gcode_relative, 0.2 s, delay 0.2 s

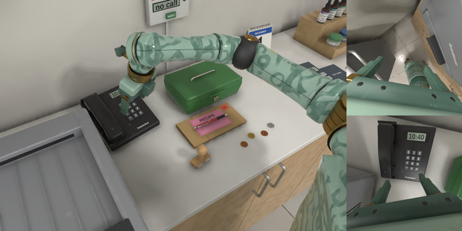R 629 -297 1017, 28 -8 -96, -30 -95 -1, 76. L 532 355 1057, 0 0 -100, 0 -100 0, 110. Camera 382 220 1546, 16 -67 -72, -97 -24 1

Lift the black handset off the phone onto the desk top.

T1 G91 G1 X32.5 Y11.8 Z-2.2 A0.0 B0.0 C-6.8 S75.7
